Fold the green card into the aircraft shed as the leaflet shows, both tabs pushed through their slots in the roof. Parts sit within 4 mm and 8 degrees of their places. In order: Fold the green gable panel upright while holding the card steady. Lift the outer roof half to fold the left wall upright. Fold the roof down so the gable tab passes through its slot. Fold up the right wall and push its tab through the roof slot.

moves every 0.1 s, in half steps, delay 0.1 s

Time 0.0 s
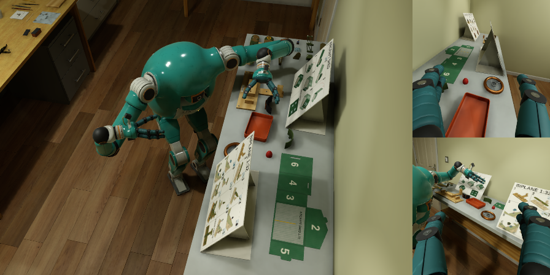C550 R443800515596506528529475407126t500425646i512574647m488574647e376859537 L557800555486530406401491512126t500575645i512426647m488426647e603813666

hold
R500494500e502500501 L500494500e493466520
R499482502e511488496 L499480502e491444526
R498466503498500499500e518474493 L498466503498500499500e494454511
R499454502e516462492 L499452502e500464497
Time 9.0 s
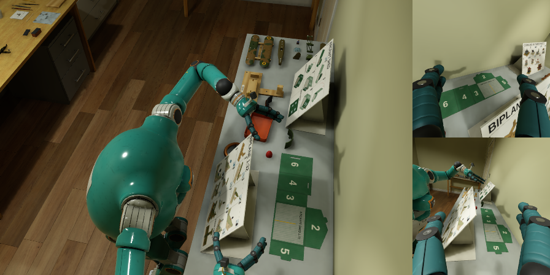C550 R519773369533506594592475469126t500425646i512574647m488574647e432803316 L554773485569529434433491426126t500575645i512426647m488426647e488785588

L500500502 B510480516
B509482515
B508483514
B507484512
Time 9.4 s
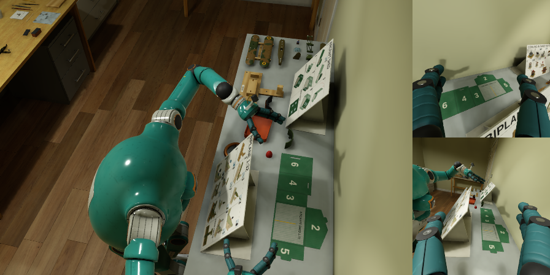C550 R527773365529506596593475474126t500425646i512574647m488574647e443803306 L555773482572529437437491423126t500575645i512426647m488426647e484786581

B506486510
B505489509
B505491508
B504492507
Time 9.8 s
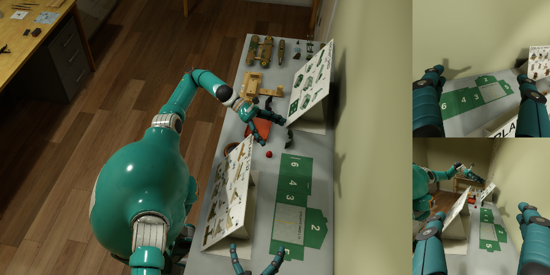C550 R532773361525506597594475477126t500425646i512574647m488574647e451803299 L556773479574529439439491421126t500575645i512426647m488426647e482786576

B503494505
B502496503
hold
hold
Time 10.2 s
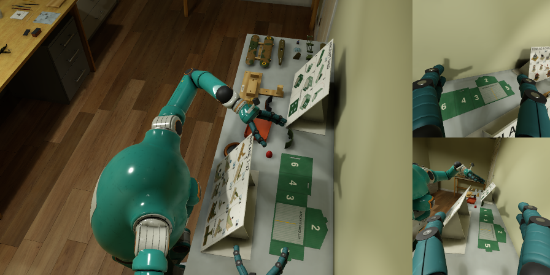C550 R533773360524506597594475478126t500425646i512574647m488574647e453803298 L557773478575529440440491421126t500575645i512426647m488426647e481786574

hold
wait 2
Lt500501499i500499499m500499499
Lt500508496i500492496m500492496
Lt500517489i500482490m500482490
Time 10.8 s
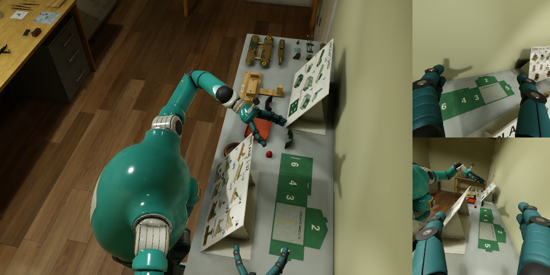C550 R533773360524506597594475478126t500425646i512574647m488574647e453803298 L557773479575529440440491421126t500575645i512426646m488426646e481786574

Lt500523483i500476485m500476485
Lt500520484i500479486m500479486
Li500487490m500487490
Lt500505495
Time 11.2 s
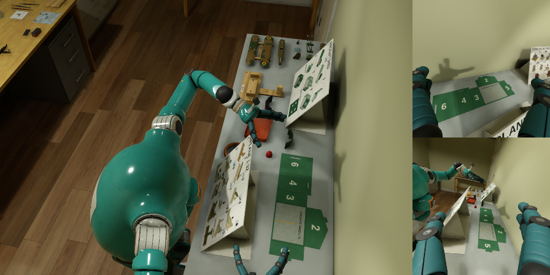C550 R533773360524506597594475478126t500425646i512574647m488574647e453803298 L557773479575529440440491421126t500597630i512403633m488403633e481786574

hold
hold
hold
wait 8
R509504509498502502500t500507500i500493500m500493500e510504501 L506504497504500504500
